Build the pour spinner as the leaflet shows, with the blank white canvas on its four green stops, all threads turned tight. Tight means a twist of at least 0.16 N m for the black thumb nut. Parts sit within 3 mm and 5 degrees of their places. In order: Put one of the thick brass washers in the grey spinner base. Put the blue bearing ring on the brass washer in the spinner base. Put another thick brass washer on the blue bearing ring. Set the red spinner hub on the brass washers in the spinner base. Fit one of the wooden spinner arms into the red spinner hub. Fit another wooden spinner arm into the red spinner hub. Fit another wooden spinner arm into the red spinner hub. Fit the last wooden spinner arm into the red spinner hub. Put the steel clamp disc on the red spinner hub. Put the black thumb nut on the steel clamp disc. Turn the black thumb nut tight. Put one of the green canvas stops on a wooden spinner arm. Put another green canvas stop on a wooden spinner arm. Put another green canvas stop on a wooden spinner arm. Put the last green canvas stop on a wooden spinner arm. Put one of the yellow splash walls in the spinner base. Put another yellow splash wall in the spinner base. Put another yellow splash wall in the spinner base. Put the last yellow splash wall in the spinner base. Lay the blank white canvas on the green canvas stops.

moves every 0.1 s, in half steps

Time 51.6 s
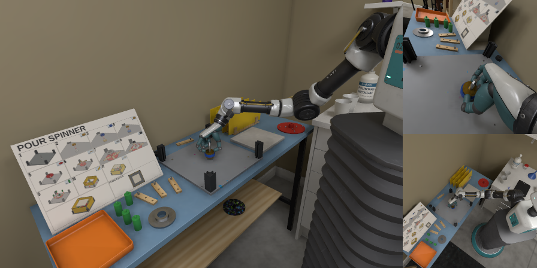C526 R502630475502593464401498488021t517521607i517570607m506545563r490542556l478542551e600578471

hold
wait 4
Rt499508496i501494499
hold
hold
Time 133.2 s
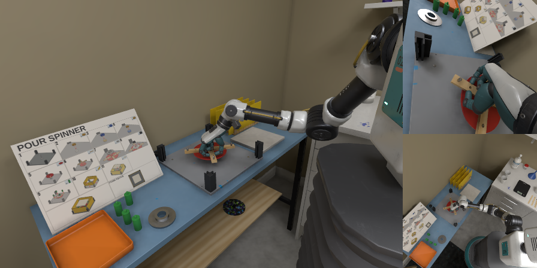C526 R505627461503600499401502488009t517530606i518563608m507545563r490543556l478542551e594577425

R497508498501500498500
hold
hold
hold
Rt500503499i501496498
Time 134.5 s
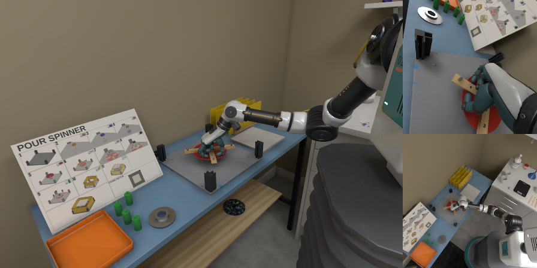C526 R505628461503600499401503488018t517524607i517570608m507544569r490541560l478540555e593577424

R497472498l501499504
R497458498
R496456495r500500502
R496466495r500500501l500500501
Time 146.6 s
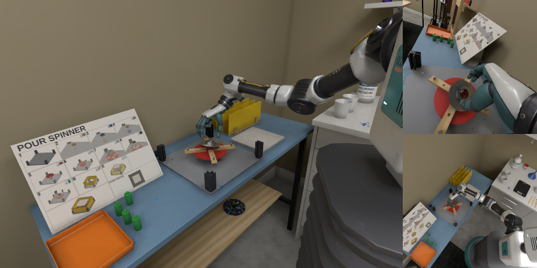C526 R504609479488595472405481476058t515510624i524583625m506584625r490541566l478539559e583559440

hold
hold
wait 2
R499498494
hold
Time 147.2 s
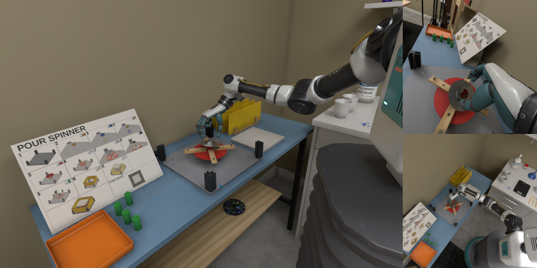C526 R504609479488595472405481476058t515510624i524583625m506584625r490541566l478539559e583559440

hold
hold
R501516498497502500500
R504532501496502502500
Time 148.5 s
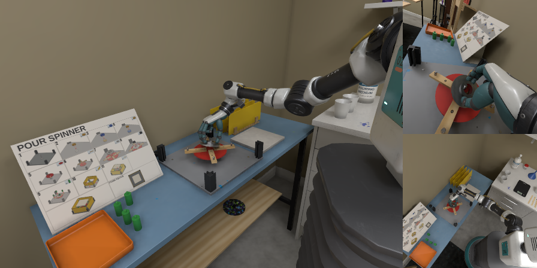C526 R504616479487594470405479477041t515519625i524575625m506575625r490541566l478539559e580560439

Rt500502499i500500499m500499499
Rt501512497i499497499m500496498r500500498l501500498
Rt502521495i498493498m500493497r500500497
Rt502522495i499491498m500491497l501501497
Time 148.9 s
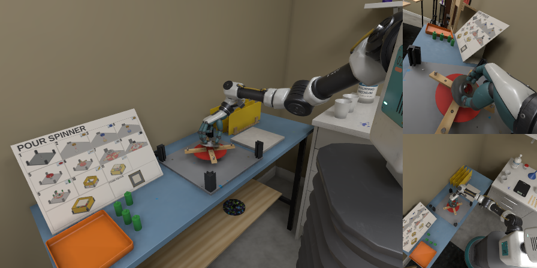C526 R504616479487594469405479477039t515521624i524574625m506575625r490541564l479539558e580560439

Rt502522495i499488498m500488497r500500497
Rr500500497l501500498
Rl500500498
R500498493r500500497l500500498
hold
R500498493501500498500r500501497l500501498
R499494492508500496500
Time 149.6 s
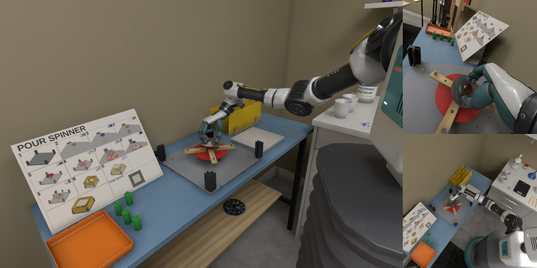C526 R504616479487594470405479477038t515520624i524573625m506574625r490541559l479540554e580560439

R497490490516500492500
R495488489521500491500r499501498l500501498
R494486488521500491500
R492486487521500491500
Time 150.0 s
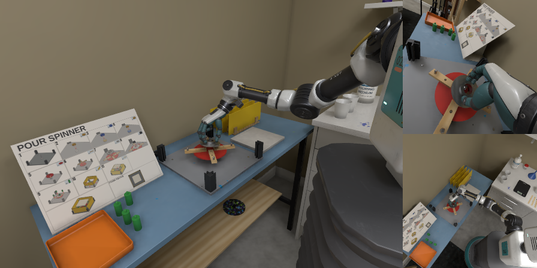C526 R504615478493598483404488475038t515520624i524573625m506574625r490542557l478541551e585563438

R491486486520500493500
R492490484520500493500
R493492485519500491500
R495496489
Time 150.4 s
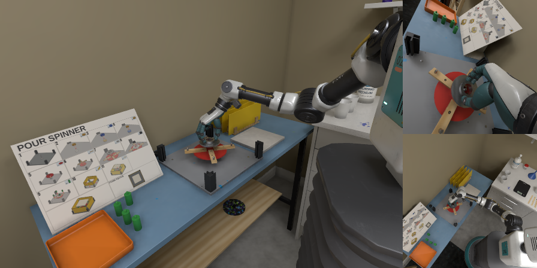C526 R503613476498600497403498474038t515520624i524573625m506574625r490542556l478542551e588566435

R495498494504500498500
hold
hold
hold
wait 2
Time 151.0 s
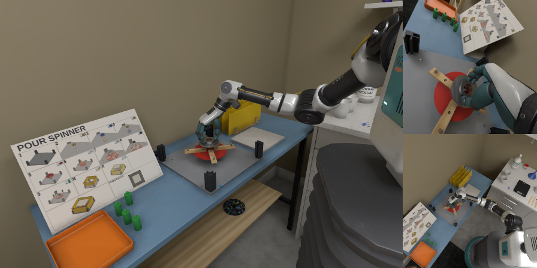C526 R503612476499600499403499474038t515520624i524573625m506574625r490542556l478542551e588567435

R499500494
hold
hold
R497498498
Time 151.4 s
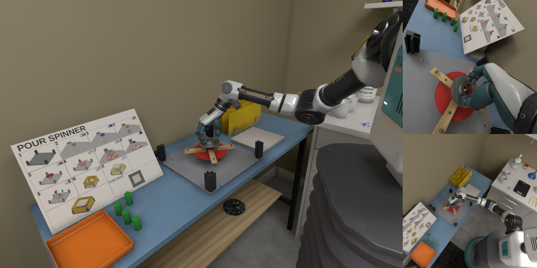C526 R503613476499600499403499474038t515520624i524573625m506574625r490542556l478542551e588567435

hold
R495502496502500497500
R491506496507498490500
R489508495508498486500
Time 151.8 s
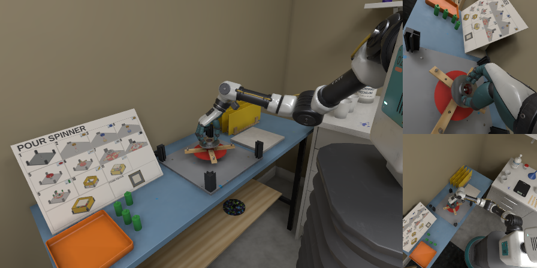C526 R503613476502600501404502474038t515520624i524573625m506574625r490542556l478542551e586567434

R489506495505500486500
R494506495504500491500
R495506496
R500506497501500498500
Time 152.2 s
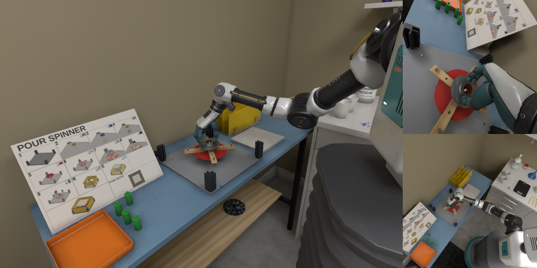C526 R502615476508600504404509474038t515520624i524573625m506574625r490542556l478542551e581569431

R500504497
R501502498
R501500498
R501502498
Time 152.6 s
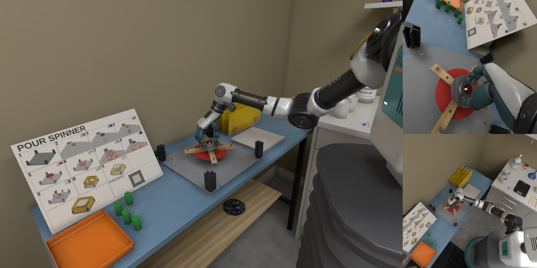C526 R503616476509600504404509474038t515520624i524573625m506574625r490542556l478542551e581569431

R500502497
R500502497
R500504497499500502500
R500506497
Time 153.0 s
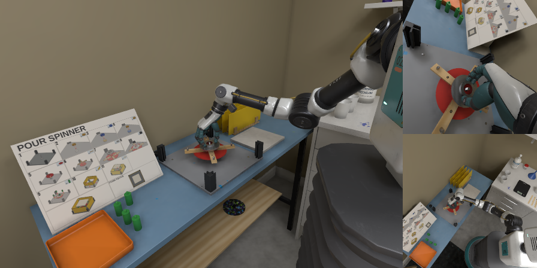C526 R503616476508600504404509474038t515520624i524573625m506574625r490542556l478542551e582569432

hold
R497500498
hold
hold
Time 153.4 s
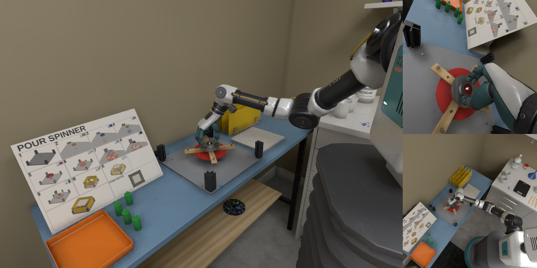C526 R503617476507600503404508474038t515520624i524574625m506574625r490542556l478542551e582569431

R500506497499500509500
R501514498497500518500
R501512498497500515500
hold
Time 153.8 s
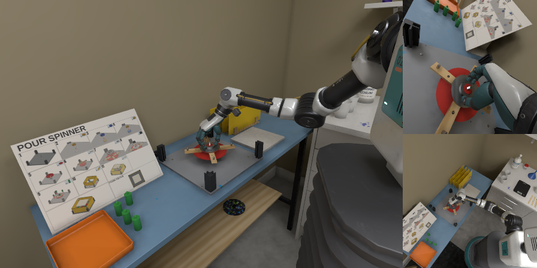C526 R503619476498600501403499474038t515520624i524574625m507574625r490542556l478542551e587569433

hold
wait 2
R498502496t500511498i499494499m500494498
Rt500501500i500500501m500500501
Rt500498500i500502500m500502500
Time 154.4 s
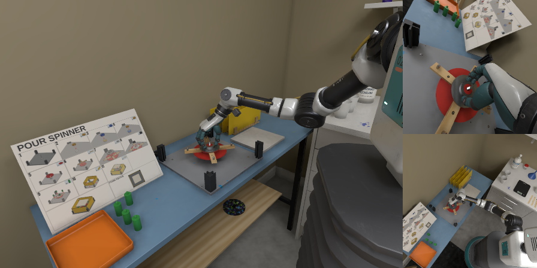C526 R503619476498600502403499474041t515519624i524575626m507575626r490542556l478542551e587569433

Rt500496500i500504500m500504500
Rt500492500i500508499m500508499r500499502l500499501
Rt500492500i500508500l500499504
Ri500504500m500504500r500499506l500499503
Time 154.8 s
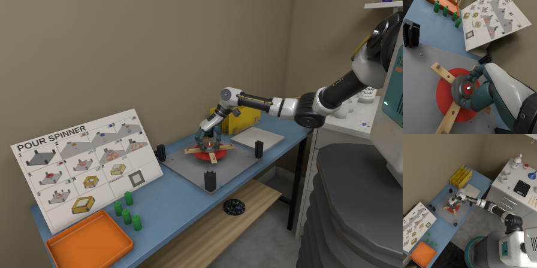C526 R503619476498600501403499474056t515512624i524582625m507583625r490541558l478541553e587569433

Rt500496500l501499505
R497488498
R498462499501502498500r500500502l500500503
R497450508503510500500t500505500i499495500m500495500r500500504l501499503
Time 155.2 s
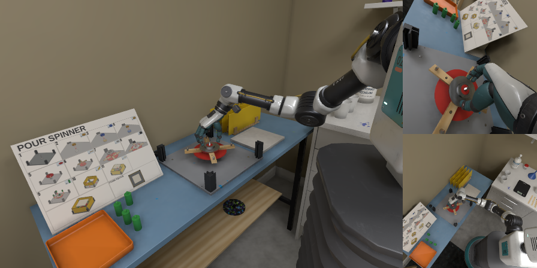C526 R503614476499600502403499476058t515509624i524582625m507583626r490541563l478540557e588568434

R497460520507522500500
R498476530509532501500t500505500i500495500m500495500l501499502
R497490535510536500500t500505500i500495500m500494500r500500501
R494498535511536498500t500504500i500495500m500494500
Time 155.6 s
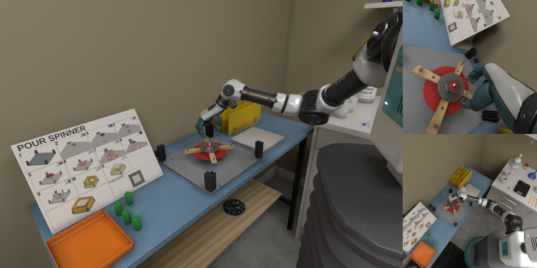C526 R503609484499600509400500499045t515516624i524576626m507576626r490540566l479539560e591567435

R494500535513536499500t500504500i500495500m500494500
R495502531511534498500t500504500i500495500m500494500
R496502529511532498500t500504500i500495500m500494500
R495502521508522499500t500504500i500495500m500494500
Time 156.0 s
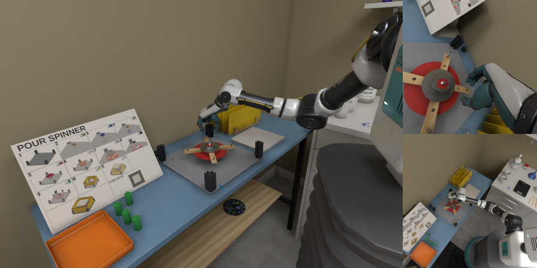C526 R503609491503599516403499523033t515520624i524569626m507568626r490540566l479539560e588570432

R497502508504510498500t500505500i500495500m500494500
Rt500505500i500495500m500494500
Rt500505500i500494500m500494500
Rt500505500i500494500m500494500
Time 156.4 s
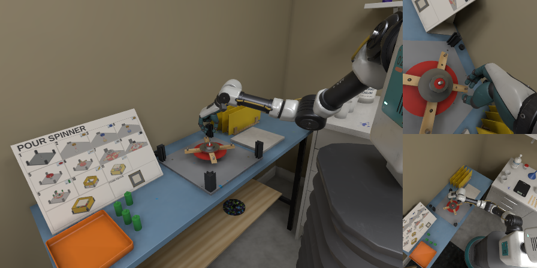C526 R503609492504599517403500525021t515526625i524563626m507561626r490540566l479539560e587570431

Rt500505500i500494500m500495500
Rt500505500i500494500
Rt500505500
R497500498t500505500 B501499502
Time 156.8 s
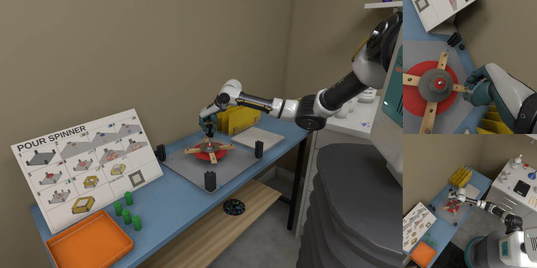C526 R503609492504599517403500525010t515532625i524556626m506557626r490540566l479539560e587570431

Rt500505500 B507494512
R496502499t500501500 B518486529
Rt500505499i500498499m500497499r500500499l500500499 B530478546
Rt499503500i500501500m500500499r500499500l500501500 B538472557
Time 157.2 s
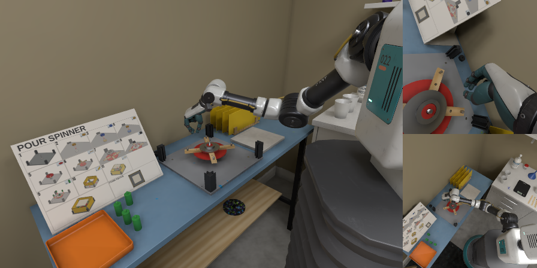C526 R481609491502598517401499515004t516536624i524555625m507555625r490540566l479539559e572570437

Ri500501500r500499500 B539471560
Rm500501500r500500501 B536473556
B528479544
Rl500499500 B516488526
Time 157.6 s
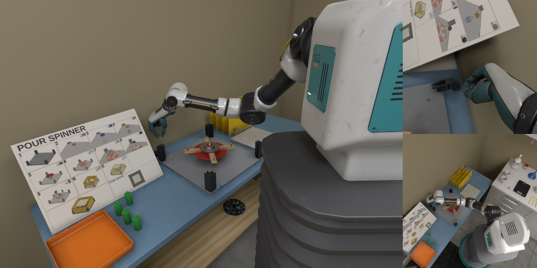C526 R445611488500599517400500500004t515537625i524556625m507556625r490540567l479540560e545570449

hold
hold
hold
hold
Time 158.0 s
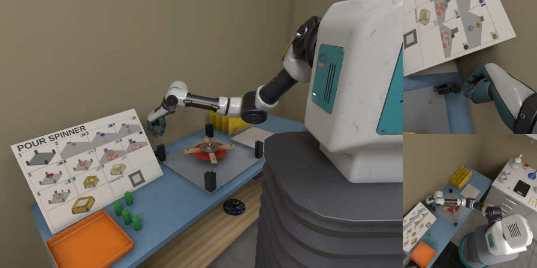C526 R447608486499598518400499500004t515537625i524556625m506556625r490540567l478539560e543570450

hold
hold
hold
hold
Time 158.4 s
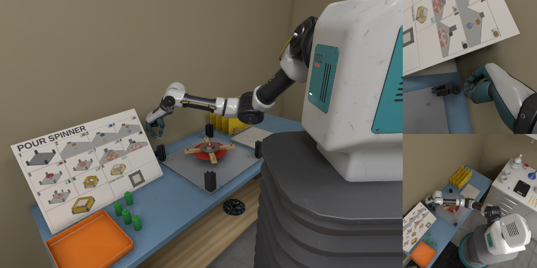C526 R444610487500599517400500500004t515537625i524556625m506556625r490540567l478539560e541570449

hold
hold
R492520507503510500500
R487540518506520499500
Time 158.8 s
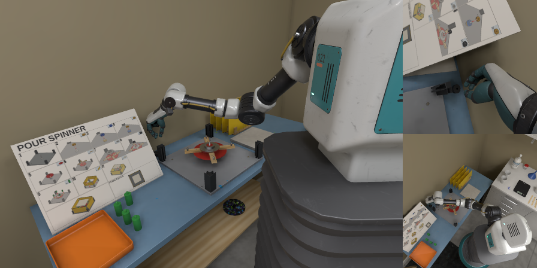C526 R445612488501598518400500504004t515537625i524556625m506556625r490540567l478539560e541571448

R485556521508528499500
R485560521511530498500
R486556519510526497500
R489544515508522499500
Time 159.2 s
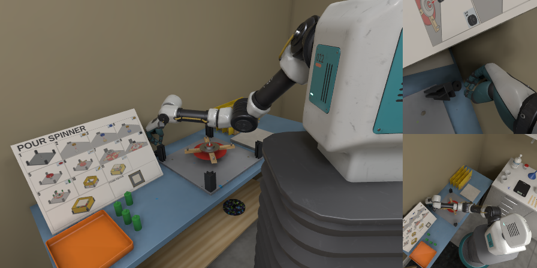C526 R442623494506597523403500524004t515537625i524556625m506556625r490540567l478539560e534574440

R492526507
hold
hold
hold
R499520494501502498500
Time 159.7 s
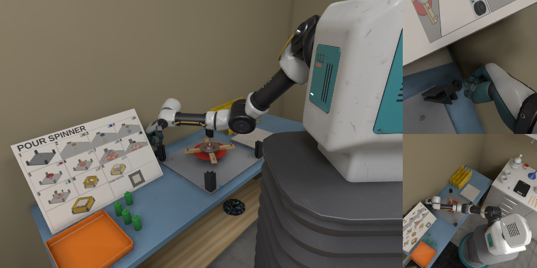C526 R442625494507597525404500527004t515537625i524556625m506556625r490540567l478539560e531574438

R498540493
R498544493
R496528495
R498514496
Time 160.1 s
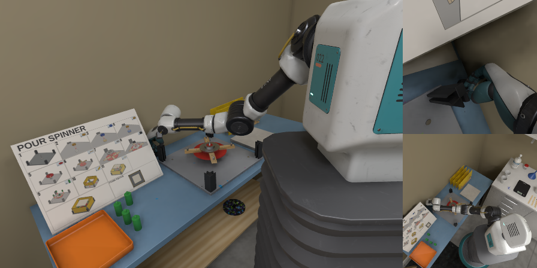C526 R441633494508597525404500528004t515537625i524556625m506556625r490540567l478539560e529574435

R502506497
R516504495
R531504495
R537504497
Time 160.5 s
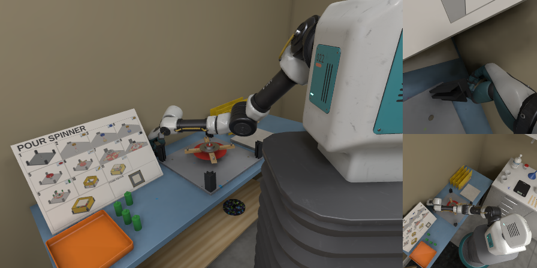C526 R444633494507596525404500528004t515537625i524557625m506556625r490540567l478539560e533576436

R537504497
R524504495
Ri500499500
hold
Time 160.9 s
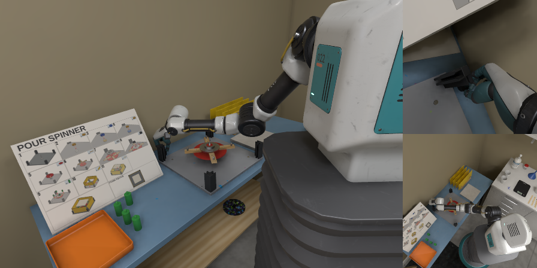C526 R449633494507597525404500528004t515537625i524557625m506556625r490540567l478539560e539577438

hold
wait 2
Ri501502500
hold
R500496497
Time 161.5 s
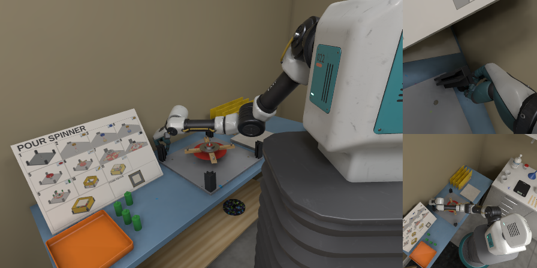C526 R449633494507597525404500528003t515537625i524555625m506556625r490540567l478539560e539577438

R500472497498498499500i500502501
R497454498494494501500i500501501
R495462496488488503500i499500500
R494482495480480503500t500492500i500507500m500508501
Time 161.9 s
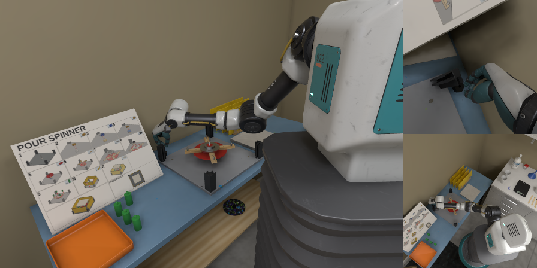C526 R449627494505598521403500524004t515537625i524557626m506556625r490540567l478539560e541575442

R492500497478476504500t500480500i500519500m500520501
R490508497475474504500t500480500i500518500m500520500
R491514496476476502500i500513500
R492508497482482501500
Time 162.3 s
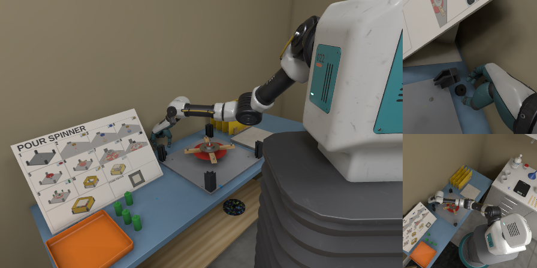C526 R448627493501600507400500508039t515520625i524574626m507575626r490540567l478539560e538570448

R498504493490490500500
hold
hold
hold
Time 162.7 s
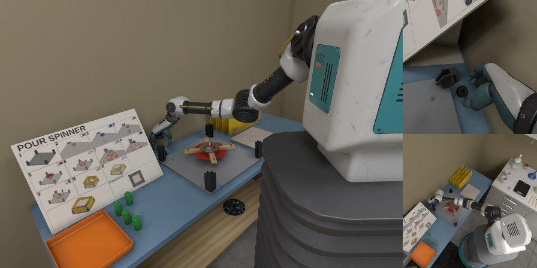C526 R447628493500600500400500502045t514516625i524577626m507577625r490540567l478539560e536568449

R501518496
R502536494497498500500
R503538492
R502528494
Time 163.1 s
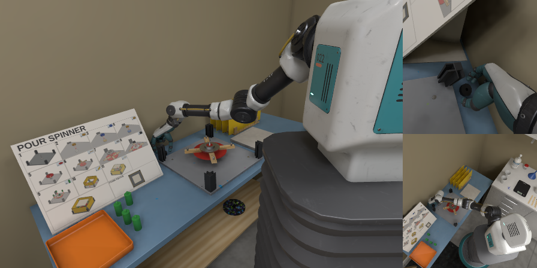C526 R447633493500600499400500501046t514516625i524577626m507577625r490540567l478539560e534568447

R502516494
hold
hold
Rt501508500i500493500m500494500
Rt501513500i500487500m500488500
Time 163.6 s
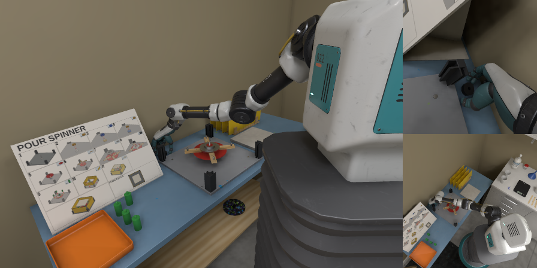C526 R447636493500600499400500501043t515518625i524576626m507576625r490540567l478539560e533568446

Rt500509500m500488500
Rt500505500m500495500
Rt500505498i499498499m500499499r500500499
Rt501513496i499497498m499497498r500500497l501501498
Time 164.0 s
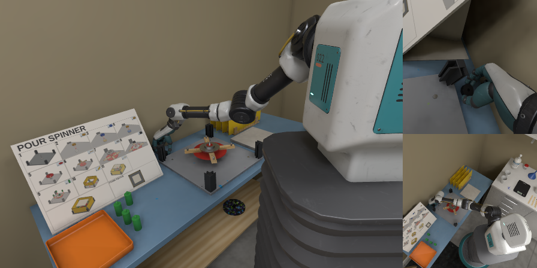C526 R447636493500600499400500501030t515523625i524567626m507569626r490540567l478539560e533568446

Rt502519494i499493497m499494497
Rt502518495m499492497r500500497l501501497
Ri499491498r500500497l501500497
Rt501516496r500500497
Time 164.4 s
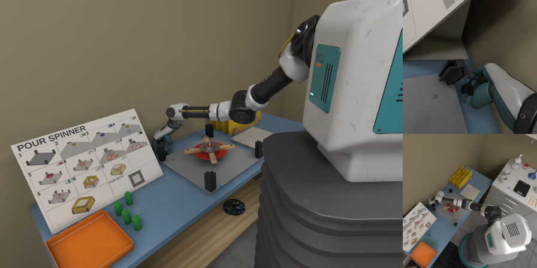C526 R447636493500600499400500501028t515526624i524567625m506570625r490540563l479540557e533568446

Rr500500497l500500498
Rr500500497l500500498
hold
Rr500501497l500501498
hold
R499498494
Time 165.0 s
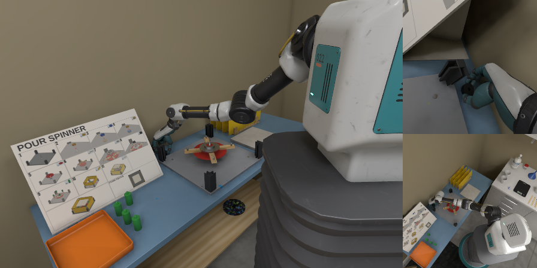C526 R447636493500600499400500501028t515526624i524567625m506570625r490541558l478540553e533568446

R499496494r500501498l500501498
R501496496
hold
Rr499502499
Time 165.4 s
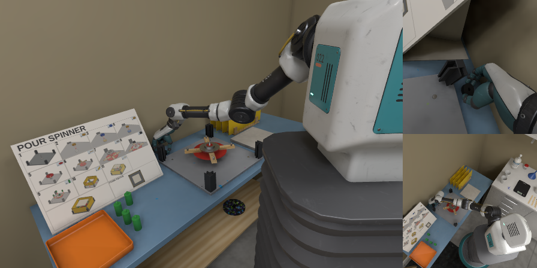C526 R447636493500600499400500501028t515526624i524567625m506570625r490541556l478541551e533568446

hold
R500484493501498498500
R500458493501496498500
R501436491500488500500
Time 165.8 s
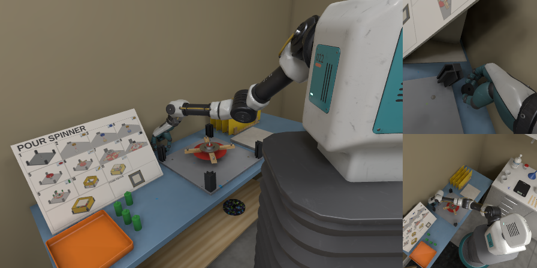C526 R447630493500600500400500499028t515526624i524567625m506570625r490543556l478541551e535568448

R508426486500478500500
R510426483500468500500
R510432480500464500500
R507440480498464499500
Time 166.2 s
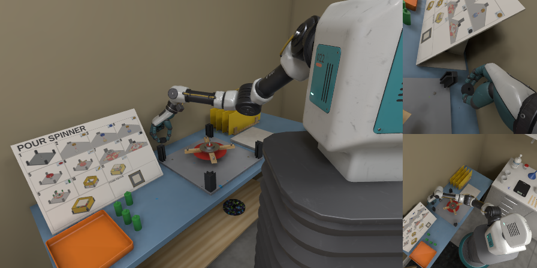C526 R449616490499600500403500477028t515526624i524567625m506570625r490543556l478541551e540564454

R507442480498464499500
R508446479500464500500
R510452480500464500500
R510468483500468497500
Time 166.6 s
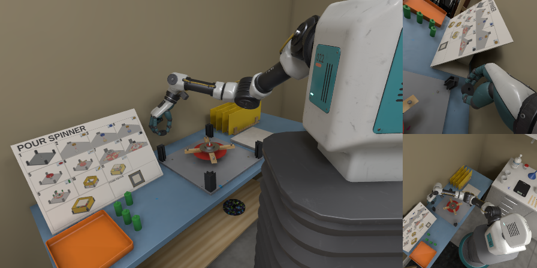C526 R451605487499600500412500453028t515526624i524567625m506570625r490543556l478541551e540559459

R505490486500476497500
R501504488498486499500
hold
R501502496500498500500
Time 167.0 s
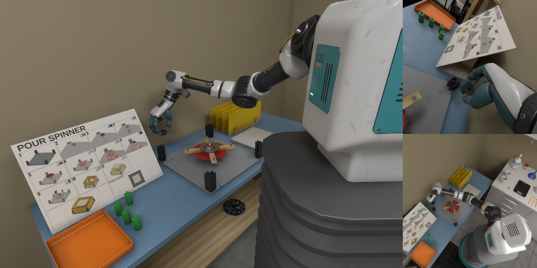C526 R452605486500600499416499445028t515526624i524567625m506570625r490543556l478541551e538558458

hold
R501500496
B499503496
B494512484
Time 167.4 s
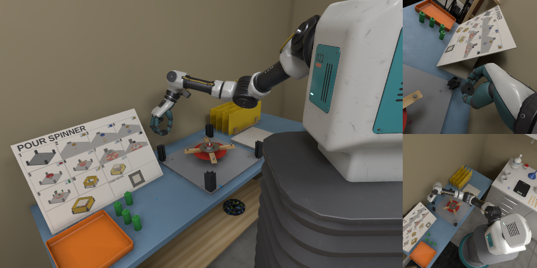C526 R453605486500600499416499445028t515526624i524567625m506570625r490543556l478541551e538558458

B487524469
B482535455
Ri498491498m501491497 B479542447
B478544444
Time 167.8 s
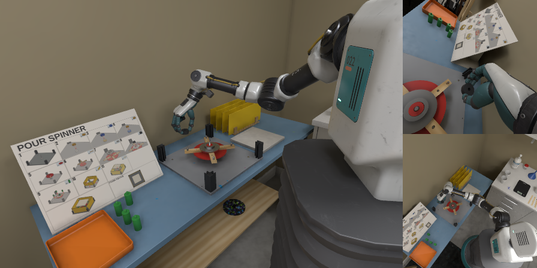C526 R481604484500600500410499457028t515526624i524567626m506570625r490543556l478541551e560558448

B479541448
R492506501 B484533458
B490521473
R491508506 B497507489
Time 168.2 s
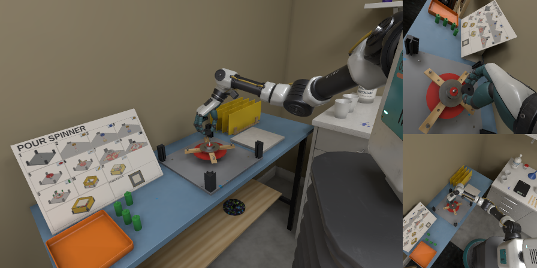C526 R501604479499600500406499467028t515526624i524567626m507570625r490543556l478541551e576558433

R493510510
R497506508
hold
hold
